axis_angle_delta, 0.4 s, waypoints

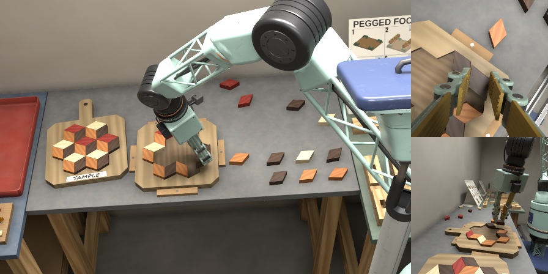R 512 586 883, 14 -26 -96, -89 -46 0, 33. Base. Camera -634 521 2285, 65 3 -76, -3 -100 -6

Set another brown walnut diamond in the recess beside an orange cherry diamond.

position: -1.5 2.5 -0.6; rotation: 0.30 0.08 0.95 2.7; gripper: 2.4
base: 0.0 0.0 0.0
